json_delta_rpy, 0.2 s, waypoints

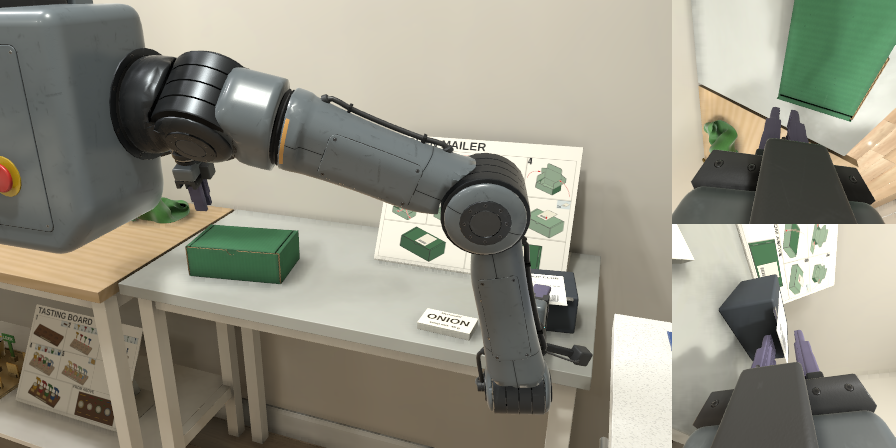R 453 -616 78, 99 -10 -4, 4 0 100, 30. L 564 147 141, 30 4 -95, -94 -13 -31, 14. Base. Camera -570 -659 616, 86 36 -37, 37 -93 -3

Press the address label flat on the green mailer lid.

{"right": {"rotation": {"roll": 0.0, "pitch": 0.0, "yaw": -0.1}, "grip": 0.00}, "left": {"position": {"x": 0.0, "y": 0.1, "z": 0.0}}, "base": {"forward": 0.0, "left": 0.1, "turn_left": 0.0}}
